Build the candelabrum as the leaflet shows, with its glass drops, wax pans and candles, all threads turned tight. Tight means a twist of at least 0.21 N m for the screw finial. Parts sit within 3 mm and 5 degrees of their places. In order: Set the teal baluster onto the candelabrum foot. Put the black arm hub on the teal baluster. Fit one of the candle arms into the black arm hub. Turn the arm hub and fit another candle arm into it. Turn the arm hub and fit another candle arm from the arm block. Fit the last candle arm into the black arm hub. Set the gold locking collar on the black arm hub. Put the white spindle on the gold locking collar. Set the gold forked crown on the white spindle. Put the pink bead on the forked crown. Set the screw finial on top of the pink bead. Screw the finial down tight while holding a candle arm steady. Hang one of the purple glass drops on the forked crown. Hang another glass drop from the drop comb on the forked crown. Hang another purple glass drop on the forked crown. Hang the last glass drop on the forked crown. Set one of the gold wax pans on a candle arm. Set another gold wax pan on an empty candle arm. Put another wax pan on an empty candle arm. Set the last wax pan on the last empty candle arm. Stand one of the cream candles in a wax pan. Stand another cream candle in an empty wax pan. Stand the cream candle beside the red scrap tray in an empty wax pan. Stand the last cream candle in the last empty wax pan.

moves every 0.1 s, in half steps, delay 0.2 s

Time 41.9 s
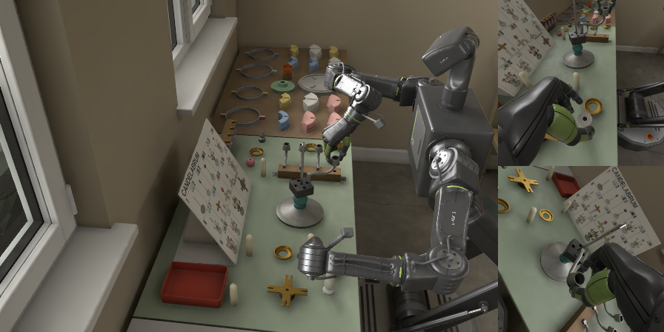C535 R569729584500600508407503462012t517528624i517563625m506545563r490543556l478541551e580694665 L553749491551583521538500407030t515484624i515423625m506457574r490459566l479461559e609712448

R504504502
R502504501
R502504501498500499500
R501506503496500500500
R502506505493500501500
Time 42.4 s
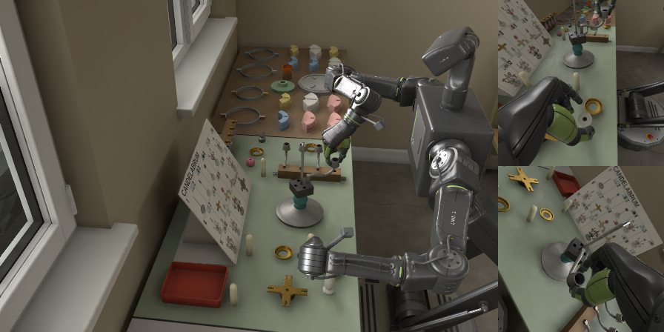C535 R569730584500600508407503462012t517528624i517563625m506545563r490543556l478541551e580696665 L553749491551583521538500407030t515484624i515423625m506457574r490459566l479461559e609712448

R502504505
hold
hold
hold
R502504505496500500500
R503510508494500499500
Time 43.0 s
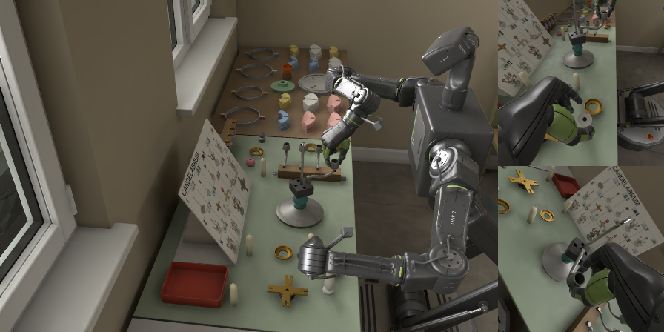C535 R569732585500600505407502462012t517528624i517563625m506545563r490543556l478541551e582698667 L553749491551583521538500407030t515484624i515423625m506457574r490459566l479461559e609712448

R501514507494500499500
R500512504496500500500
R501510503
R503508504
R504504502
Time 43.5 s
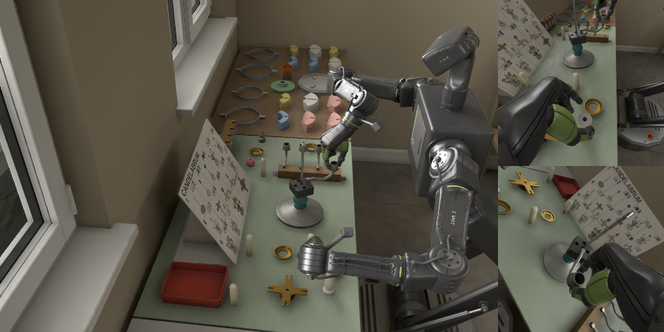C535 R569735585500600501407501462012t517528624i517563625m506545563r490543556l478541551e584701670 L553749491551583521538500407030t515484624i515423625m506457574r490459566l479461559e609712448

hold
R502498501
hold
Rt502517495i502484494
Rt500506499i500494499
R502496501t500499500i500501500
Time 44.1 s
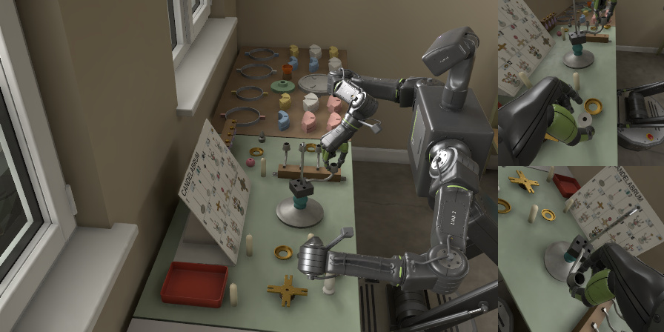C535 R569736586500600501407501462012t517528624i517563625m506545563r490543556l478541551e584702671 L553749491551583521538500407030t515484624i515423625m506457574r490459566l479461559e609712448

Rt500497500i500503500
R503494504t500495500i500505500
R502486514499496502500t499493500i500508500m500499505r500498504l500499504
R501478530499488502500i499506500m500500506l500499503
R501494561501472503500t499498500m500500506r500498507l501498506
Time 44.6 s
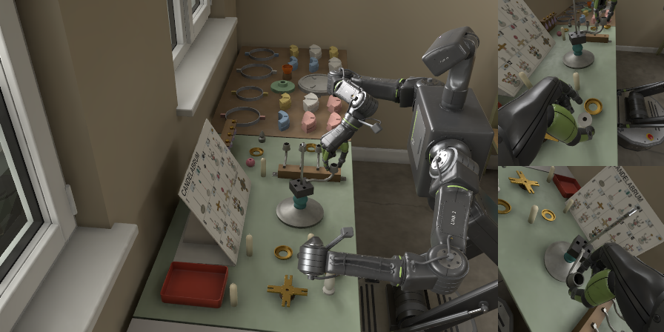C535 R569736586500600501407501462017t517524625i516567626m506545563r490543556l478541551e584702671 L553749491551583521538500407030t515484624i515423625m506457574r490459566l479461559e609712448

R500514592503458504500t499501500m500500505l500499503
R499524609502450505500m500499505r500500504
R499526609500448504500m500499504r500500502l500500502e635506597
R498528606500450504500m500500502r500500502e628496574
R498526606502450505500m500500501r500500502
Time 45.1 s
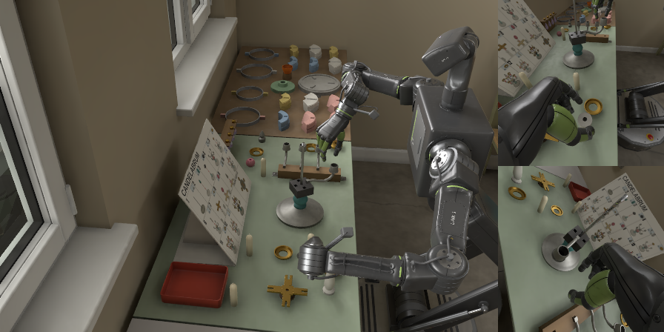C535 R568736604497600501422499437023t515520625i515573626m506544572r490540563l478539556e604704693 L553749492551583521538500407030t515484624i515423625m506457574r490459566l479461559e609711448

R497526608502450505500l501500502
R497526608502448505500
R498526606502448505500
R498526602502450505500
R500532576503462504500
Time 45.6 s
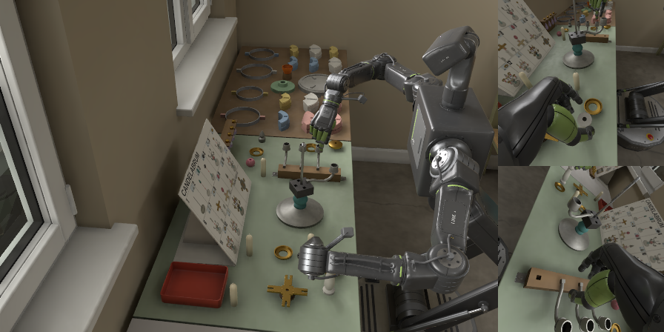C535 R567743629493600499454496411023t515521625i515573626m506544574r490541566l479539559e633703706 L553749491551583521538500407030t515484624i515423625m506457574r490459566l479461559e609711448

R500534545501478503500
R500522518502490501500
R502508505502496501500
hold
hold
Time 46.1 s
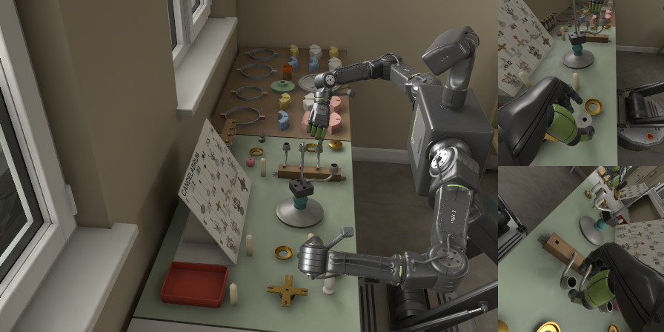C535 R566752649490599497486496401023t515521625i515573626m506544574r490541566l479539560e638704707 L553749492551583521538500407030t515484624i515423625m506457574r490459566l479461559e609711448

hold
hold
R501498498
R499498497
hold
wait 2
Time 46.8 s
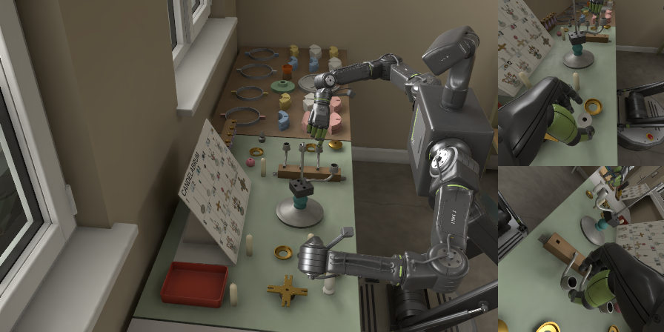C535 R566752649490599498486496401023t515521625i515573626m506544574r490541566l479539560e638704707 L553749491551583521538500407030t515484624i515423625m506457574r490459566l479461559e609711448

R502516501
R504532502
R504532502
R502520501
R502510501
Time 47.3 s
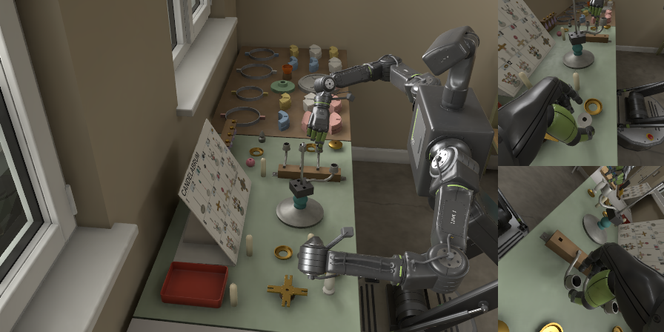C535 R566756649490599497486496401023t515521625i515573626m506544574r490541566l479539560e638705707 L553749491551583521538500407030t515484624i515423625m506457574r490459566l479461559e609711448

hold
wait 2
R500500500t500506500i500494500
hold
R500500500t500506500i500494500
Rt500505500i500494500
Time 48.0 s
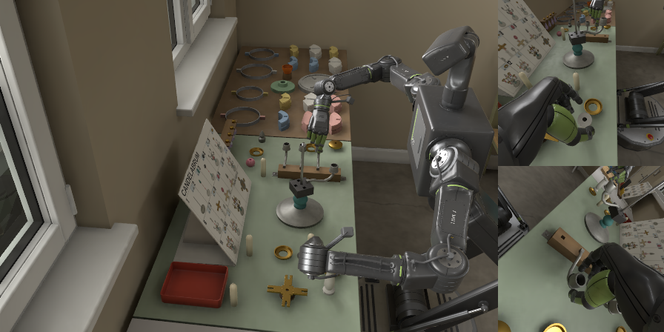C535 R566759649490599498486496401021t515522625i515572626m506544574r490541566l479539560e638706707 L553749491551583521538500407030t515484624i515423625m506457574r490459566l479461559e609711448

Rt500500499i500494500
Ri500496500
Rt501510498i501492498m500500499r500500499l500500499
Rt501519496i502485495m500500497r500500497l500500497
Rt502525493i503479492
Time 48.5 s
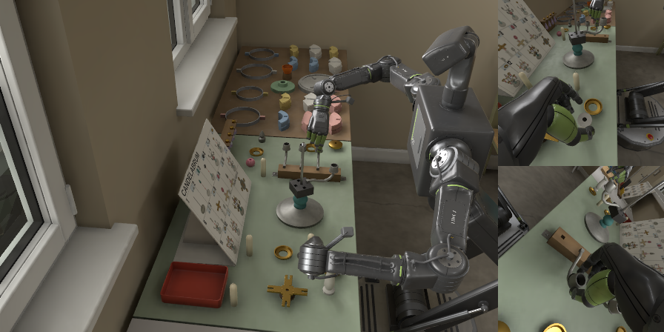C535 R566759649490599497486496401014t515525624i515565626m506544574r490541566l479539560e638706707 L553749491551583521538500407030t515484624i515423625m506457574r490459566l479461559e609711448

R502494501m500500497r500500497l501500497
R502486501i504478492m500500497r500500497l501501498
R501476503t501520494i503481493m500500497l501501498
R501464503t501514496i502487496m500500497r500500497l500500498
R500456500t501512497i502490497m500500497l500500498
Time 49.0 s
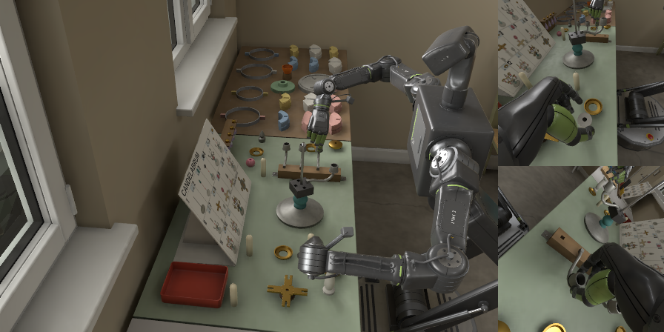C535 R566758649490599498486496401011t515528624i515564626m507544570r490540562l479540556e638706707 L553749491551583521538500407030t515484624i515423625m506457574r490459566l479461559e609711448

R489460486500494500500i502489497m500500497r500501497l500500498
R476466468502488501500i502487496m500500497l500501498e454502490
R460466451501482503500t501515496i502485495m500500497r500501498e429500482
R448458438503478504500t501517495i502483494l500501499e410504470
R444452434503478504500t502519495i503481494m500501498r499501499l500501499e400506458
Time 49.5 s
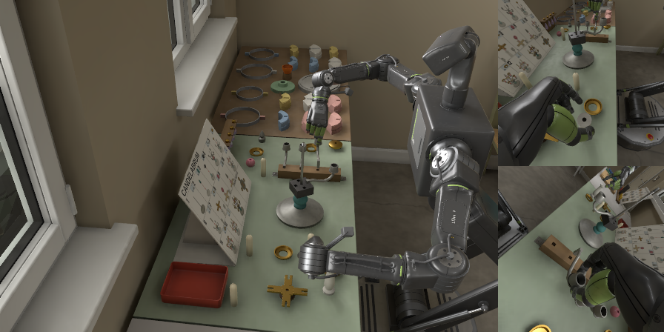C535 R563748646489599498491497401012t515528624i516565626m507544565r490541558l479540553e633705706 L553749492551584521538500407030t515484624i515423625m506457574r490459566l479461559e609711448

R442450433502478505500t502517496i503484495r499501499e404496454
R445454432502476505500t501511497i501489497e407488449
R445452432503476504500t502512497i501488496r500501499
R447452433503476504500t502514496i501485495
R445452432502476505500t502517496i503483495
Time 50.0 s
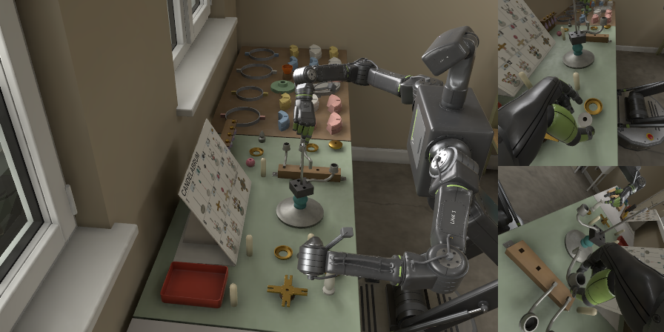C535 R547736628486599497512499401012t515528625i516565626m507545563r490542556l478542551e608704695 L553749491551583521538500407030t515484624i515423625m506457574r490459566l479461559e609712448

R447454433502476505500t502519494i503481494
R454460432500478504500t502521493i503480493
R478482437501486503500t503523493i504477492e461484444
R502504447501494503500t502522493e480492470
R511512470
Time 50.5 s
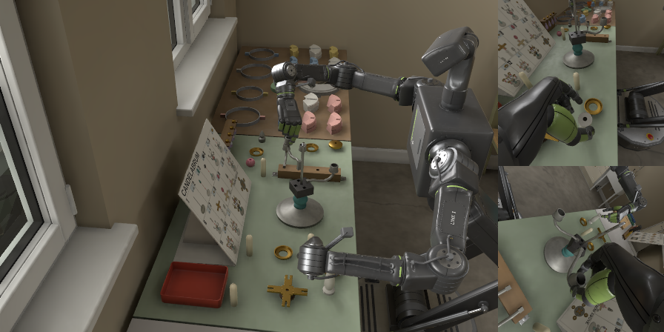C535 R532725609484599496534501406011t515528624i515564626m507545562r490543556l478542551e586698675 L553749491551583521538500407030t515484624i515423625m506457574r490459566l479461559e609712448

R507510490t502519494i501480493
R504510500i501480493
R502508501t504520494
hold
Rt504521494i503479493
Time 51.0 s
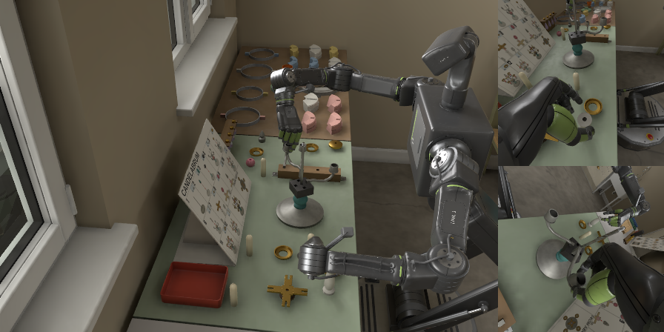C535 R533727601483598496536502407011t514528624i515564626m507545562r490543556l478542551e584698671 L553749491551583521538500407030t515484624i515423625m506457574r490459566l479461559e609711448

R504498502
hold
hold
Rt502518495i503481494
Rt501511497i502488496
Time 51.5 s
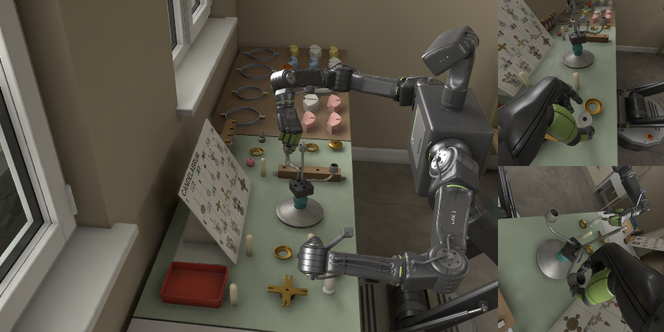C535 R533728601483598496536502407011t516529624i515564626m507545562r490543556l478542551e584698671 L553749491551583521538500407030t515484624i515423625m506457574r490459566l479461559e609711448

R503496504t501510498
hold
Ri502488497
R504498502
Rt501512497i502489497
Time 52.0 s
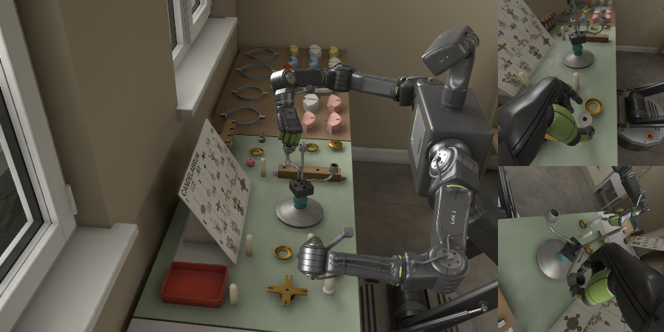C535 R533728602483598496536502407012t516527625i515564625m507545562r490543556l478542551e584698672 L553749491551583521538500407030t515484624i515423625m506457574r490459566l479461559e609711448

R502502501
R500506500
R498508499
R500506500
R502504501
